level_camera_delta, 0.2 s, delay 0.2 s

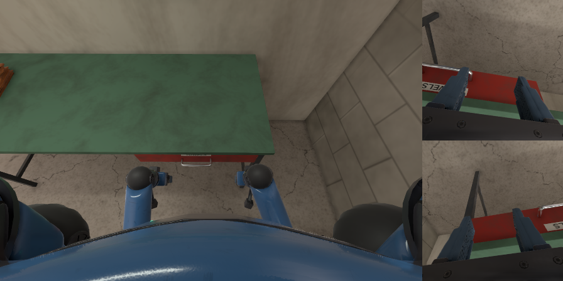R 143 709 214, 0 97 25, -100 0 0, 59. L -216 724 220, 0 96 28, -100 0 1, 70. Base. Head 0 60. Camera 1586, 0 87 50, 100 0 0

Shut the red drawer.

done
